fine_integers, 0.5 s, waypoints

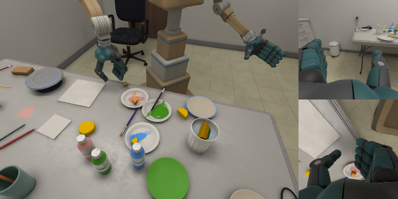R 263 -593 82, 4 -2 -100, -14 99 -3, 46, tips 0 -38 181, 43 35 184, 14 35 184, -14 35 184, -43 35 184. L 558 318 99, 81 -58 -9, -58 -81 1, 156, tips 0 97 180, 43 -93 183, 14 -93 183, -14 -93 183, -43 -93 183. Camera 959 -724 589, -61 33 -72, 47 88 1
26309,-59329,8218,-2168,30910,-413,4637,0,-3756,18091,4273,3461,18377,1424,3461,18377,-1425,3461,18377,-4273,3461,18377,55810,31758,9917,19589,-6152,17795,15640,0,9662,18022,4273,-9340,18342,1424,-9340,18342,-1424,-9340,18342,-4273,-9340,18342

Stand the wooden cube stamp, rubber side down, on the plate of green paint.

29257,-53186,5796,-1646,30927,-309,4621,0,-3730,18089,4273,3472,18370,1424,3472,18370,-1424,3472,18370,-4273,3472,18370,55857,31763,9881,19578,-6149,17797,15640,0,9663,18022,4273,-9340,18342,1424,-9340,18342,-1424,-9340,18342,-4273,-9340,18342
